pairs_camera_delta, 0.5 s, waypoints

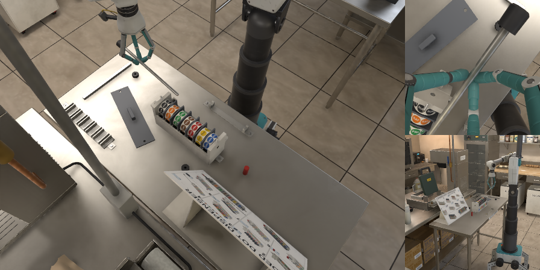R -212 -254 1065, -1 48 88, 65 -67 37, 5, tips 0 -12 199, 4 5 197, -6 5 198. Base. Camera 998, 1 -48 -88

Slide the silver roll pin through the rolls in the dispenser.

position x=-82 y=+12 z=+70 rotation rx=-0.1 ry=-0.2 rz=+0.2 grip=-5 thumb thumb_x=+0 thumb_y=+7 thumb_z=-2 index index_x=-4 index_y=-5 index_z=-2 middle middle_x=+4 middle_y=-4 middle_z=-3 | base forward=+0 left=+0 turn_left=+0.0
